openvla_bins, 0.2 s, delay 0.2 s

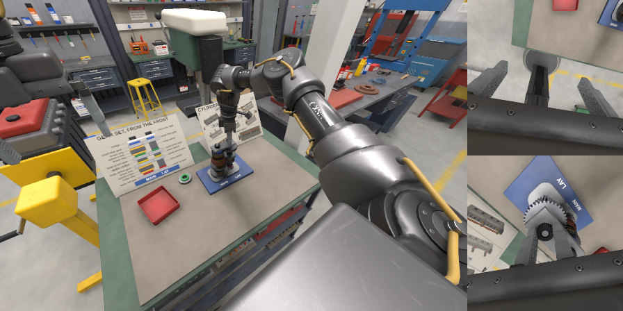R -20 -78 795, 0 73 68, 10 68 -73, 24. L -277 -24 273, 0 73 68, 82 -39 42, 110. Base. Head -35 43. Camera 723, 0 -73 -68

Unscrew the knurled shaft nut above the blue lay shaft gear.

128 128 128 128 61 66 0 128 128 128 128 128 128 255 128 128 128 128 128
